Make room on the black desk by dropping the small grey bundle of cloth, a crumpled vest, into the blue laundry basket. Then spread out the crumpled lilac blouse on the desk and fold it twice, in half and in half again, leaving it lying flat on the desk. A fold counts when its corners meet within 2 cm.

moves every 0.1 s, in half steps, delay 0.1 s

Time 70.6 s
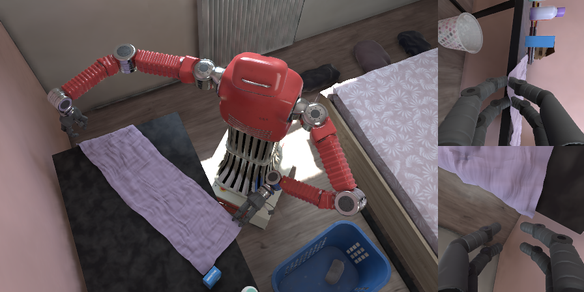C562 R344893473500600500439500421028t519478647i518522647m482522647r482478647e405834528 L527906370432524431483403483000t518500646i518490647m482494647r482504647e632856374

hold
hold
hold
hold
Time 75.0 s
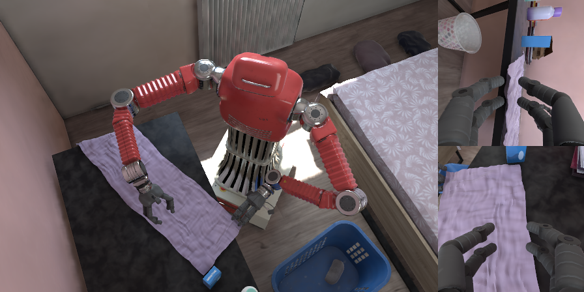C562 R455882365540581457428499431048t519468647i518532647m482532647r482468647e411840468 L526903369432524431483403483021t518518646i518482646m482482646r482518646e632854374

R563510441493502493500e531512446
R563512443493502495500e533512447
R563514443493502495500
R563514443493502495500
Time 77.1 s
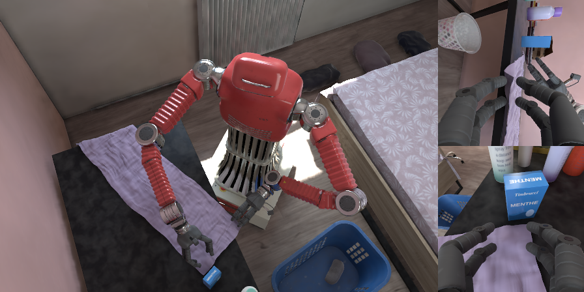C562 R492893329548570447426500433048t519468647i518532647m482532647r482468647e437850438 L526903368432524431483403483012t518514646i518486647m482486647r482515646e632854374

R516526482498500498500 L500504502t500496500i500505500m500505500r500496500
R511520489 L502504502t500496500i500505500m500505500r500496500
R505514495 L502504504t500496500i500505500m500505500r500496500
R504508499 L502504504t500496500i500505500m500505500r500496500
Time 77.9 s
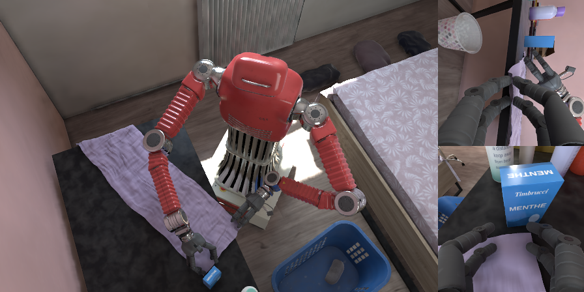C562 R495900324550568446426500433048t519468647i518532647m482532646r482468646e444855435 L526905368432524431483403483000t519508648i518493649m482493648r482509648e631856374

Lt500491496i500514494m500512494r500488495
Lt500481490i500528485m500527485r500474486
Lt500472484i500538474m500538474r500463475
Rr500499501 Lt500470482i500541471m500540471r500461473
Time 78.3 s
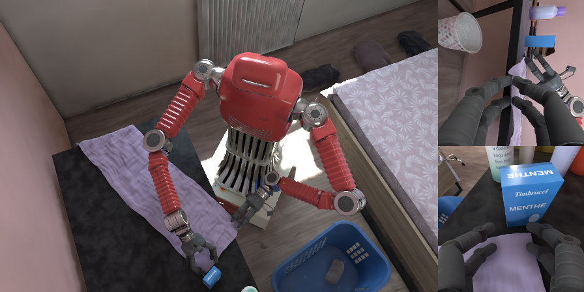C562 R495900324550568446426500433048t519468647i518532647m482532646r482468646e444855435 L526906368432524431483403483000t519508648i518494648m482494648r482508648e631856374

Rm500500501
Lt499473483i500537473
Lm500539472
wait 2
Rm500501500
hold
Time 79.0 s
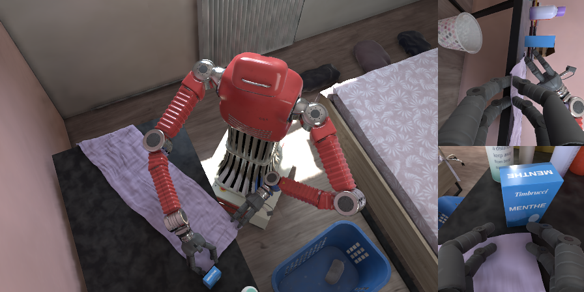C562 R495900324550568446426500433048t519468647i518532647m482532647r482468647e444855435 L526906368432524431483403483000t519506647i518496647m482495648r482509648e631856374

Rr500498500
Lm500535474
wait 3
Rt500502500i500498500m500499501r500501501
Rt500505500i500495500m500495500r500504500
Rt500505500i500495500r500505500
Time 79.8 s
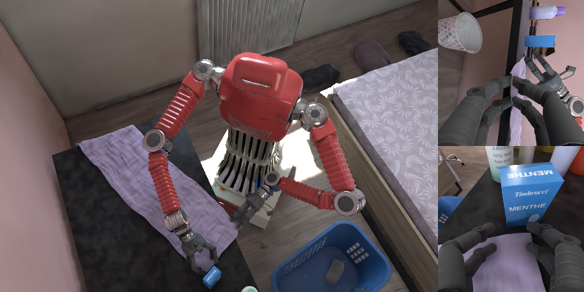C562 R495900324550568446426500433047t519468647i518532647m482532646r482468646e444855435 L526906369432524431483403483000t519506647i518496647m482498647r482507647e631856374

Rt500505500i500495500m500495500r500505500
Rt500505500i500495500m500495500r500505500
Rt500505500i500495500m500495500r500505500
Rt500505500i500495500m500495500r500505500
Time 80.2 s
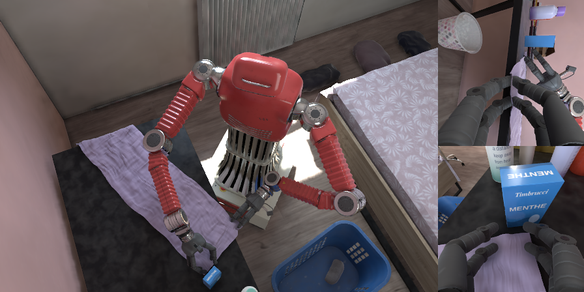C562 R495900324550568446426500433035t519475647i518526647m482529647r482471647e444855435 L526906368432524431483403483000t519506647i518496647m482498647r482507647e631856374

R500506502t500505500i500495500m500495500r500505500
Rt500505500i500495500m500495500r500505500
Rt500505500i500495500m500495500r500505500
Rt500505500i500495500m500494500r500505500
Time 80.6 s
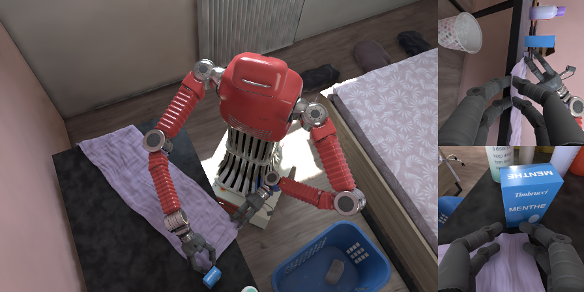C562 R495900324550568445426500433021t519482647i518519647m482526647r482475647e444855435 L526906368432524431483403483000t519506647i518496647m482498647r482507647e631856374

Rt500505500i500495500r500505500
Rt500505500i500495500m500494500r500505500
Rt500505500i500495500m500494500r500505500
Rt500505500i500494500m500494500r500506500
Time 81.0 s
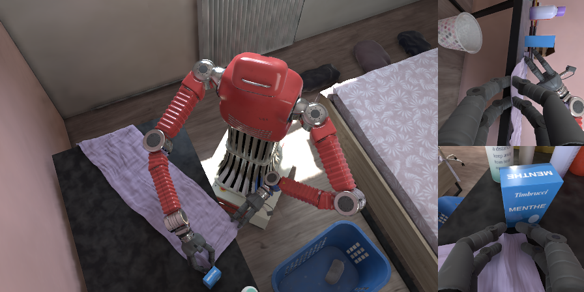C562 R495900324550568445426500433009t519488647i518513647m482522647r482478647e444855435 L526906368432524431483403483000t519506647i518496647m482498647r482507647e631856374

Rt500505500i500494500m500493500r500506500
Rt500505500i500494500m500493499r500506500
Rt500505500i500494500m500493499r500506500
Rt500505500i500494499m500493499r500506499
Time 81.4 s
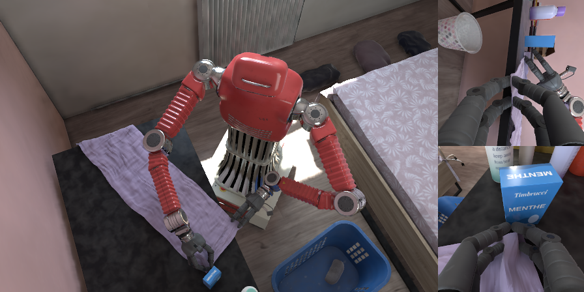C562 R495900324550568445426500433000t519494647i518508647m482517647r482483647e444855435 L526906368432524431483403483000t519506647i518496647m482498647r482507647e631856374

Rt500506500i500493499m500494500r500506500
Rt500506499m500495500r500506500
Rm500495500r500506500
R498506500m500494500r500507499
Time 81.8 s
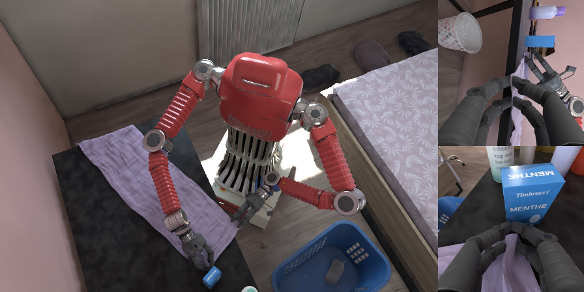C562 R496900324550568446426500432000t519495649i518508649m482511647r482486647e444855435 L526906369432524431483403483000t519506647i518496647m482498647r482507647e631856374

Rm500494500r500507499
Rm500494500r500507499
Rm500494499r500507499
Rm500493499r500508499
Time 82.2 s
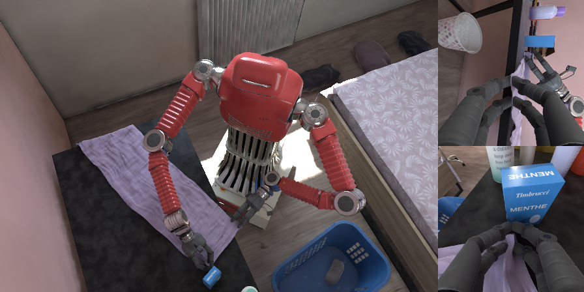C562 R496900324550568446426500432000t519495649i518508649m482506648r482488648e444855435 L526906368432524431483403483000t519506647i518496647m482498647r482507647e631856374

Rm500494499r500506499
Rt500511494i500484492m500488494r500513494
Rt500520489i500471484m500476485r500526486
Rt500528483i500460473m500465475r500538476
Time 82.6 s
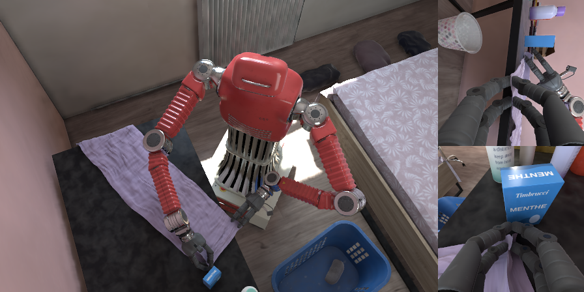C562 R496900324550568446426500432000t519496648i518507649m482505648r482488648e444855435 L526906368432524431483403483000t519506647i518496647m482498647r482507647e631856374

Rt500528482i500459471m500464474r500540475
Rt500528482m500464474
Rr500540475
hold
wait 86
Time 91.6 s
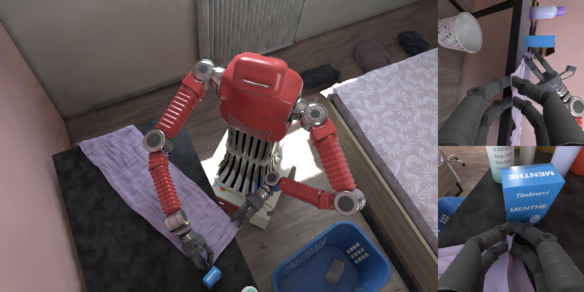C562 R496900324550568446426501432000t519498647i518507648m482504647r482488648e444855435 L526906368432524431483403483000t519506647i518496647m482498647r482507647e631856374

hold
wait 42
R498502502 L500492500498504498500
R496496502498500500500 L500484500496508497500
R497484504498502500500 L502474502489512493500
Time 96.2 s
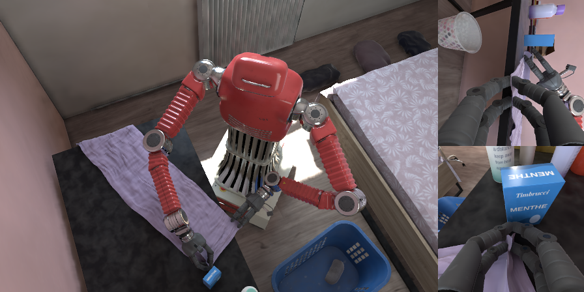C562 R495900324550567446426500432000t519498647i518507648m482504647r482488648e443855435 L526904368430524432481403485000t519506647i518496647m482498647r482507647e632854374

R499470508498504500500 L502464502485518490500
R501458510496504499500e479478509 L500456502482524488500e544468514
R499456508496504499500e479476509 L502452500478528487500
R499454506496504499500e483480506 L502452500476528489500
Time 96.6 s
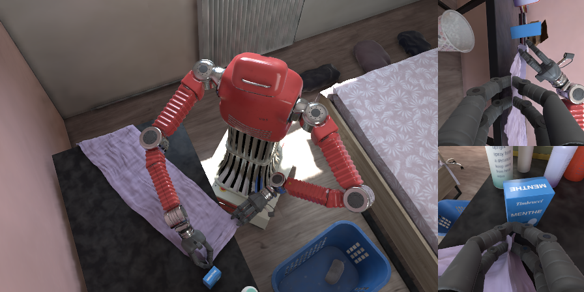C562 R495892325549566443424499435000t519498647i518507648m482504647r482488648e439851437 L526896369422522441472404502000t519506647i518496647m482497647r482507647e641847376

R497454504498504496500e485482506 L502452500474528489500e547466522
R499454506498504496500 L502456500476528489500e550478528
R501454506 L504456498477530491500e546474528
R499456504498502498500 L504454498475530491500
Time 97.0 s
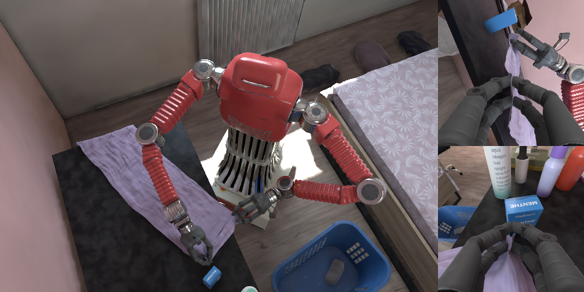C562 R495884326548564440422500437000t519498647i518507648m482504647r482488648e437848438 L525887369413519454467408523000t518506647i518496648m482497647r482507647e648842380

R498454502496504497500 L502454498475528491500
R499454504496504499500 L502454500475528491500
R501454504498504498500 L502454500475530491500
R499454504498504496500 L502454498475530491500
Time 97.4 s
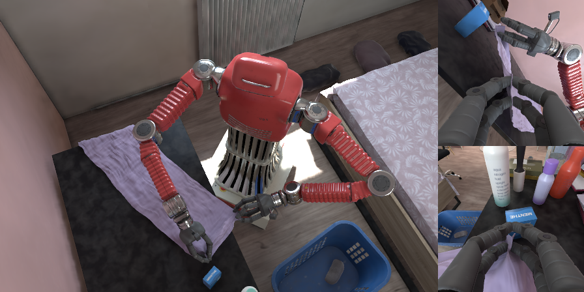C562 R494873327548562437421499439000t519498647i518507648m482504647r482488648e434843439 L526877368406518472470419550000t518506647i518496648m482497647r482507647e657835386

R499454504496504497500 L502454498475528491500
R499448504496504499500 L502448498475526491500
R502440504496504499500e494466501 L502440500474524489500
R504426501496504497500 L504424498472522487500
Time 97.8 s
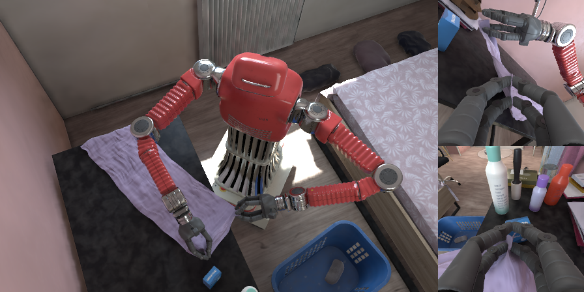C562 R494862327547559434419499442000t519498647i518507648m482504647r482488648e432838440 L526866368403521488476433570000t518505647i518496648m482497647r482507647e661831390

R502418500496506497500 L504416498470518488500
R504408499496506497500 L506406497468516488500e507460511
R508400499494506497500 L506398497468512488500e507466511
R508394497494508497500 L507392495472508487500e503464510
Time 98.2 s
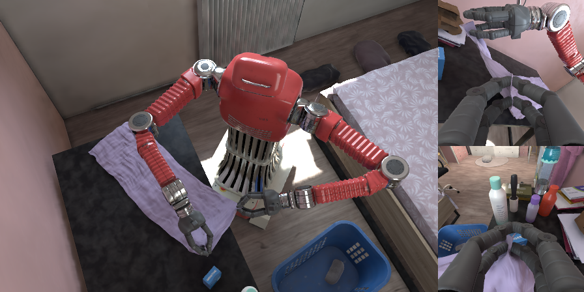C562 R495843326545555430416499445000t519498647i518507648m482504647r482488648e433828440 L527846367404528493480453586000t518506647i518496648m482497647r482507647e663822392

R508392497494508497500 L507390495474506487500e497460506
R507390495493508495500 L507390495476502489500e497460506
R509388495493508495500 L507388495481498490500e495456507
R510388497494506497500 L508386497483496492500e491452507
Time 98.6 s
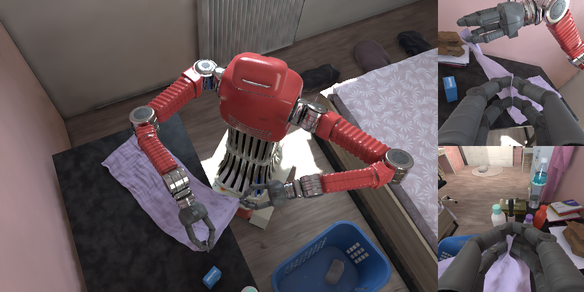C562 R496822325543551425413500450000t519498647i518507648m482504647r482489648e435820439 L529826365407534490479469593000t518506647i518496648m482497647r482507647e662816393

R510382497492506497500 L507382495483494492500
R508388497492506497500 L509386495487490494500
R507390495491506495500e532446498 L507388495489490495500
R507398495493506495500 L507396495490490497500e482462500
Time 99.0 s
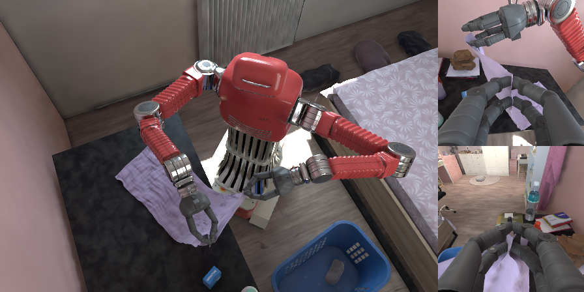C562 R498795323541544420411500454000t519498647i518507648m482504647r482489648e443805437 L530798363410538480471482594000t518506647i518496648m482497647r482507647e659802395

R506410499494504497500 L508412497492490499500e481474496
R506434499 L506436497494492499500e485482496
R504460498496502499500 L502458500e489490495
R502478500 L500478500498498500500e494496497
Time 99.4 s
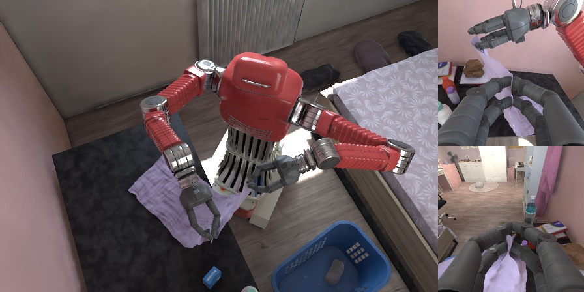C562 R499781323540542418410500456000t519498647i518507648m482504647r482489648e449799437 L531784362411538473466487593000t518506647i518496647m482498647r482507648e656798394

R500492502 L500492502e498500498
R500496502
hold
hold
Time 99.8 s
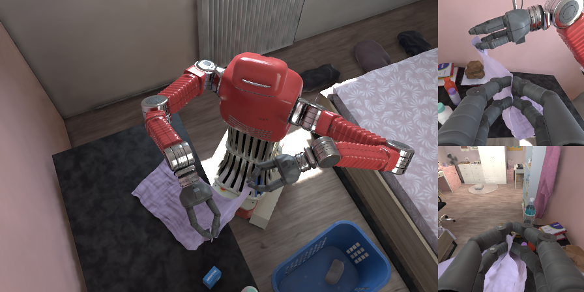C562 R499779323540541418410500456000t519498647i518507648m482504647r482489648e450797437 L531783362412538473466487593000t518506647i518496647m482498647r482507648e655798394

hold
hold
hold
hold
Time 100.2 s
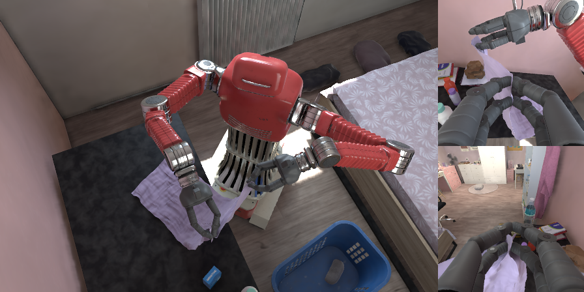C562 R499779323540541418410500457000t519498647i518507648m482504647r482489648e450798437 L531783362412538473466487593000t518506647i518496647m482498647r482507648e655798394

hold
hold
hold
hold
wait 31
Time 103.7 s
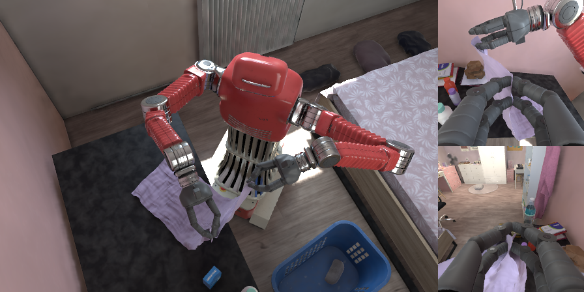C562 R499779323540541418410500457000t519498647i518507648m482504647r482489648e450798437 L531783362412538473466487593000t518506647i518496647m482498647r482507648e655798394

hold
hold
hold
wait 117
R499508506 L501508508498500500500
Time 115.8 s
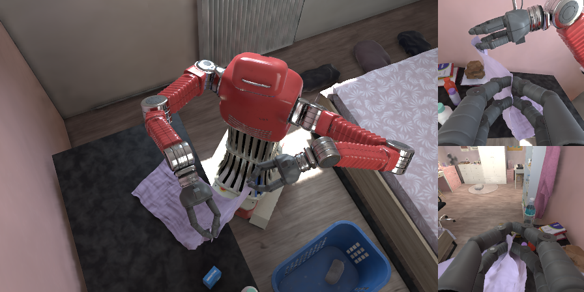C562 R499779323540541418410500457000t519498647i518507648m482504647r482489648e450798437 L531783362412538473466487593000t518506647i518496647m482498647r482507648e655798394

R497520510 L500522514498502498500
R492540517502498502500 L497542521496504497500
R489558526 L494560529493506495500
R482572533502498502500 L489576538491506495500
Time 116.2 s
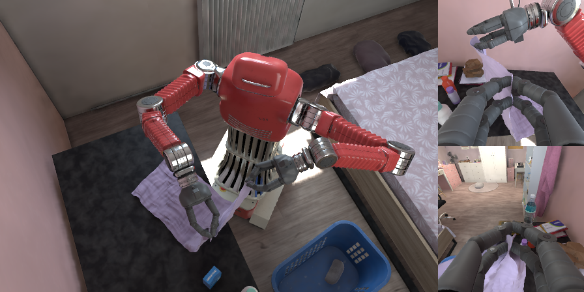C562 R498789326540542418410499456000t519498647i518507648m482504647r482489648e442803439 L531792366412539474468491594000t518506647i518496648m482498647r482507648e657801394

R477578541502496502500 L482582547491508493500
R466572549502496502500 L469574554491510491500e498498496
R455558556504496501500 L457560558489510491500
R442548566504496501500e435530559 L442548568489510491500
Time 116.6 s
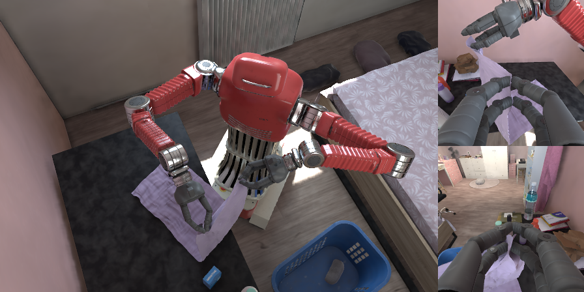C562 R491805336541544420411499454000t519498647i518507648m482504647r482489648e428813447 L524809377412542476474500597000t518506647i518496648m482497647r482507648e656802393

R432538569504494501500e436528567 L433540571489512491500
R430532570e441532570 L431534572489512491500
R429534572504496501500e445534574 L429536572489512491500
R429536574504494503500e451532575 L429536572487512492500
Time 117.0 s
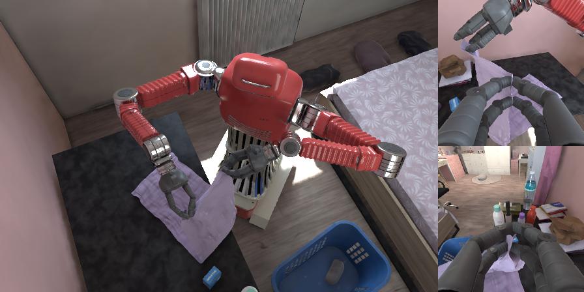C562 R476814351543546422413499451000t519498647i518507648m482504647r482489648e415820463 L509818392413546480483509598000t518506647i518496648m482497647r482507647e641791387

R430538570504494503500e457530576 L432540569487512492500
R434546565504494503500 L434548565487514490500
R436552563504494501500 L435554561484516488500
R437558561504494501500 L437558559482516488500e387484484
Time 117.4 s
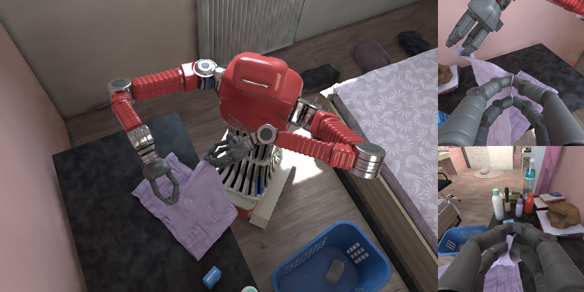C562 R461824366545549425415499448000t519498647i518507648m482504647r482489648e406827480 L494829406415551484494521598000t518506647i518496648m482497647r482507647e618784383

R441560558504494503500 L441560556482516488500e388490490
R444560554506494503500 L444562552484516488500e390498494
R448564551506494503500 L448564549485516490500e395504500
R450566549504494503500 L450564547483514490500
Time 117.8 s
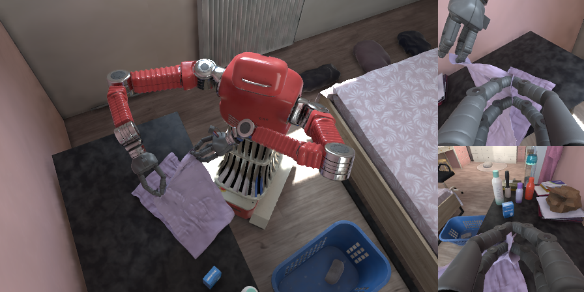C562 R450837377547552429417500445000t519498647i518507648m482504647r482489648e403832492 L483842417418555487506532595000t518506647i518496648m482497647r482507647e599782381

R454566546504494503500 L451566545484514488500
R455566542504494501500 L455566542484516488500
R459568540504494501500 L459570540484516488500e410520518
R462570537504496501500 L460570535485514490500e414520521
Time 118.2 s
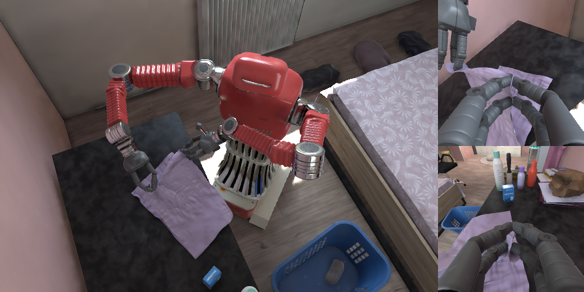C562 R439855388549555433420500441000t519498647i518507648m482504647r482489648e402839507 L471860427422562489522543588000t518505647i518496648m482497647r482507647e572786385

R466570535502496502500 L464568533485514490500
R470570532502498502500 L470568530485514490500
R471568528502498502500 L471566526487514490500
R475566525 L475566523487512492500e439530524
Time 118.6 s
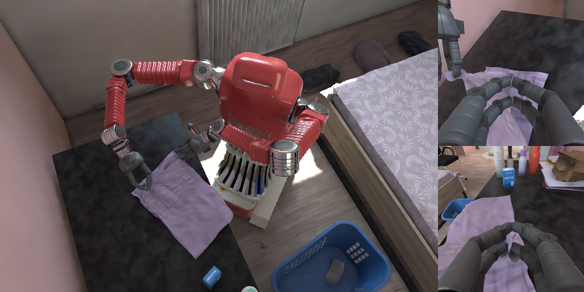C562 R432871395550557435421500439000t519498647i518507648m482504647r482489648e403842515 L464875434426567490534550579000t518505647i518496648m482497647r482507647e555792389

R479562521 L479562521489510493500e447528523
R480560519 L480558519489510493500
R482558518 L480554517489510493500
R482554518 L482548516491508493500e463540511
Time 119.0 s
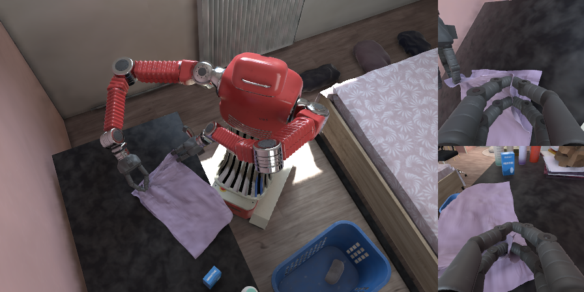C562 R428885399550557435421500439000t519498647i518507648m482504647r482489648e404844519 L459889438429569489542555572000t518505647i518496648m482497647r482507647e544799395

R484550518 L484542516493508493500e472548502
R488542514 L488534514495506495500e481556492
R489532511 L489524511496504497500e487550492
R493520509 L493512509e491536493
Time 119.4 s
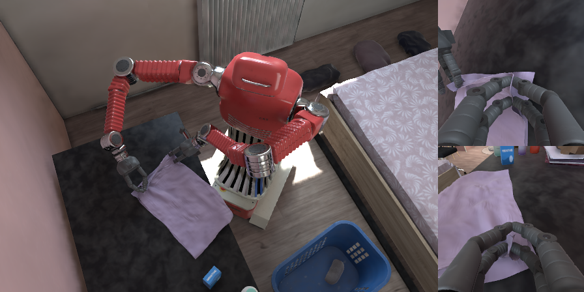C562 R424894402550557435421500439000t519498647i518507648m482504647r482488648e404846520 L456897440431572489548556568000t518505647i518496648m482497647r482507647e540809394

R495512507e500498500 L497508506498502500500e495528491
R498502502 L498500502498502500500e499514496
hold
hold
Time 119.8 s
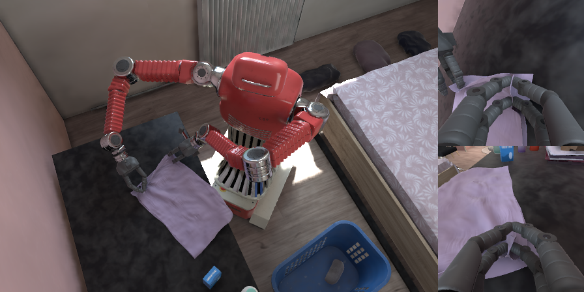C562 R424896402550557435421500439000t519498647i518507648m482504647r482488648e404846521 L455898441431572489548557567000t518505647i518496648m482497647r482507647e539813393

L500498502
hold
hold
hold
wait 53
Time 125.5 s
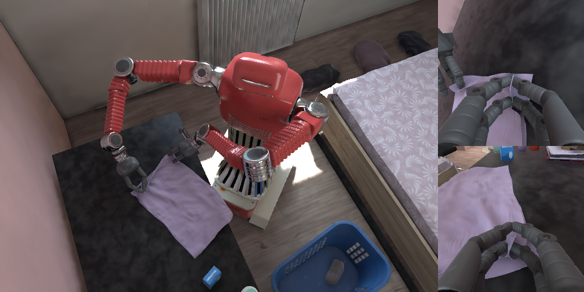C562 R424896402550557435421500439000t519498647i518507648m482504647r482488648e404846521 L455898441431572489548557567000t518505647i518496648m482497647r482507647e539813393

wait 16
Rt500526483i500461472m500465475r500538476 Lt501474484i500537474m500534475r500464475
Rt500513491i500475484m500479486r500525486 Lt501485491i500523485m500521486r500476485
Rt500492497i500500495m500504496r500503496 Lt500502498i500500496m500499497r500498496
Rt500481499i500516498m500518499r500489499 Lt500512500i500487499m500486500r500510499
Ri500517500m500520500r500486500 Lt500513501i500485500m500484501r500512500
Rt500487501m500518502r500485501 Lt500512500i500486500m500484501r500512500
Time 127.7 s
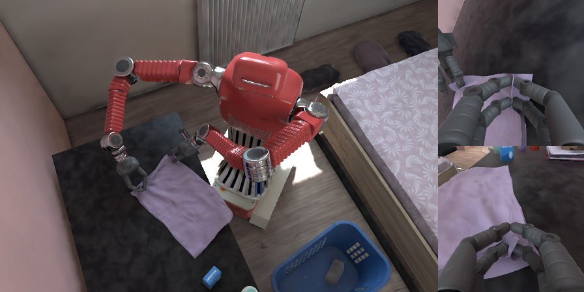C562 R424896402550557435421500439011t519485646i518512645m482513645r482485646e404846521 L455898441431572489549557567006t518512646i518490646m482491646r482511646e539813393

Rm500507501r500494501 Lt500504500i500494501m500493501r500505501
Rr500499500 Lt500500499i500499500m500499500r500501500
Rm500498500 Lt500498500i500502500m500503500r500498500
R498496502 Lt500494498i500509497m500509497r500491497
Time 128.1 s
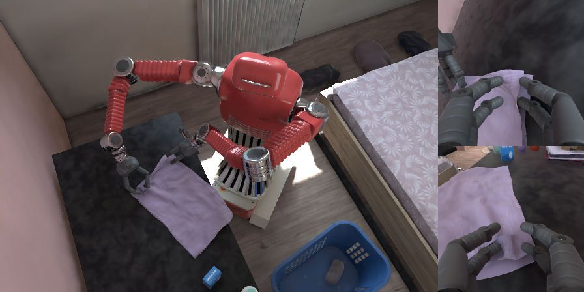C562 R424896402550557435421500439029t519477646i518522647m482524646r482476647e404846521 L455898441431572489549557567022t518519646i518481647m482481647r482519647e539813393

R496496502m500499500r500501500 L502494502t500499500i500501500m500501500r500499500
R494496503 L505492505
R489496506 L509492509
R481492511 L514490516
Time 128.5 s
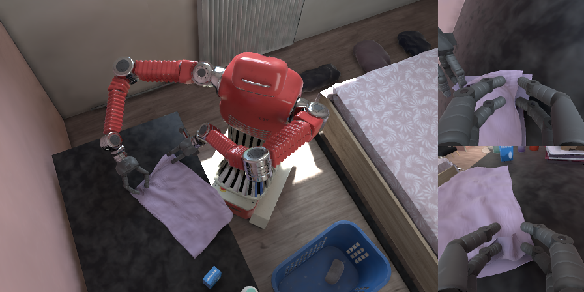C562 R422896403550557435421500439030t519477646i518523647m482523646r482477647e404846521 L456898442431572489549557567018t518517646i518483646m482483646r482517646e540812393

R476488515500500502500 L521486523m500499500
R472480518500498502500 L528484529502498500500
R470474518501496504500 L536482530504496501500
R472464518501492508500 L540476525508492503500
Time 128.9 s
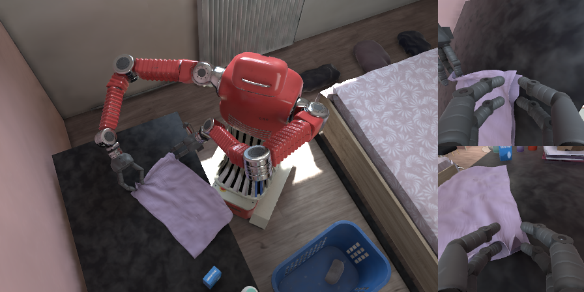C562 R416893406550558436422499438030t519477646i518523647m482523646r482477647e404844523 L462895447431572489547556568019t518518646i518482647m482482646r482517646e540811393

R478454515500488512500 L543470519512488502500
R485450508500486516500 L542468511515486504500
R493454505502486516500 L537472505515486504500
R496464502502490512500 L527480503512490502500
